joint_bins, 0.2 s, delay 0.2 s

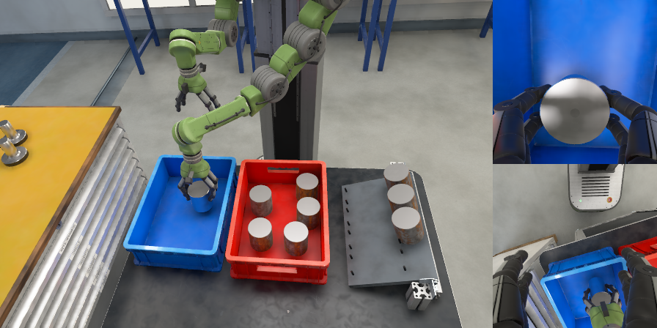R joints -4 -60 92 86 106 164 20, 346 -181 1007, 0 0 -100, 0 100 0, 126, tips 18 -74 147, 18 74 147, -18 74 147, -18 -74 147. L joints -34 32 12 47 141 101 -70, 573 -89 830, 17 6 -98, 28 -96 -1, 60, tips 19 38 146, 18 -38 147, -18 -37 146, -18 37 146. Torso joints 769. Base. Camera 1189 454 1798, -60 -34 -73, -40 91 -10

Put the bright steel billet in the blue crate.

128 128 128 128 128 128 128 255 128 128 128 128 128 128 128 128 128 128 128 128 128 130 124 124 130 121 133 92 128 128 128 128 128 128 128 128 128 128 128 128 128 128 128 128
